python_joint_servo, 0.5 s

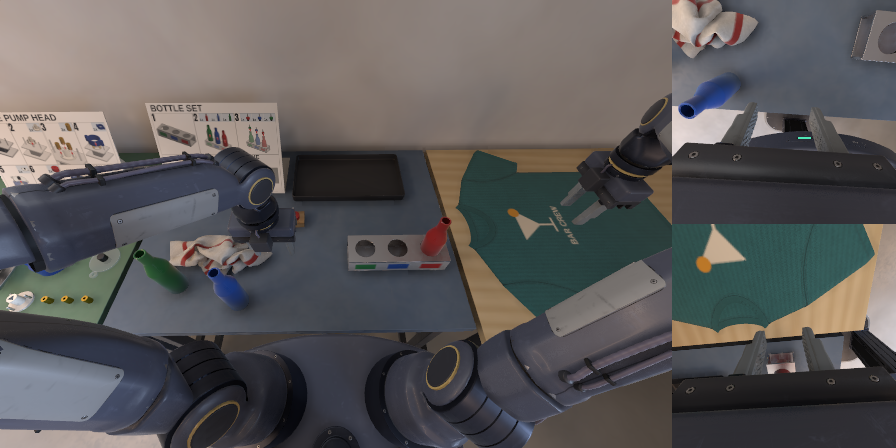R joints 33 18 -2 74 -16 77 -123, 402 -529 272, 0 0 -100, -100 0 0, 42. L joints -39 5 -11 122 -21 61 39, 320 129 245, 6 0 -100, 0 -100 0, 60. Torso joints 570. Base. Head 0 55. Camera 44 -1 733, 57 0 -82, 0 -100 0
right.servo_j([0.573, 0.306, -0.039, 1.292, -0.281, 1.350, -2.146])
right.gripper.move(0.042)
left.servo_j([-0.680, 0.084, -0.199, 2.127, -0.366, 1.072, 0.673])
left.gripper.move(0.060)
torso.move(0.570)
base.move(0.000, 0.000, 0.000)
head.move(-0.001, 0.961)

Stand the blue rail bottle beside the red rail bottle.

right.servo_j([0.572, 0.307, -0.039, 1.292, -0.282, 1.349, -2.145])
left.servo_j([-0.498, -0.167, -0.358, 2.201, -0.448, 1.177, 0.342])
head.move(0.001, 0.960)
